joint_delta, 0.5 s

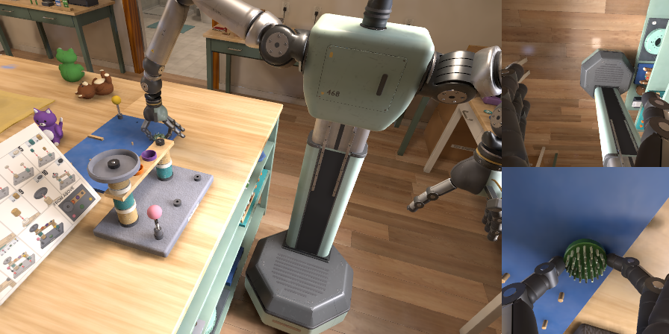R joints 23 116 -100 96 -14 18 -43, 67 -708 873, 1 0 -100, -56 83 0, 44, tips 0 -31 145, 23 101 131, 0 30 146, -23 98 134. L joints 143 48 -127 128 -74 29 -107, 415 250 1150, 0 0 -100, 0 -100 0, 126, tips 0 76 145, 23 -74 147, 0 -74 147, -23 -74 147. Torso joints 803. Base. Camera 980 -34 1611, -75 -22 -63, -33 94 7

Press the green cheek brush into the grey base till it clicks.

R488550529536481514497484t500524492i500488509m500465487r500491506 L500502499500500500499500 B500500500
